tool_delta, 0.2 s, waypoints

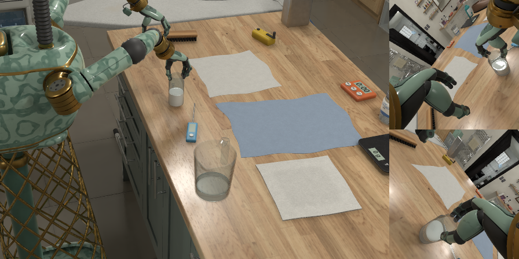R -16 1038 1661, 0 100 0, 88 0 47, 35, tips 13 14 105, 18 62 105, 3 60 105. L -99 961 1798, 0 100 0, -99 0 -14, 54, tips 13 -6 105, 18 -72 105, 3 -73 106. Camera 1157, 3 61 80, 100 -4 0

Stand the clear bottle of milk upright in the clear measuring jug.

R488497470500500500485t500510498i500492498m500496499 L500500500500500500501t500500500i500499500m500500500
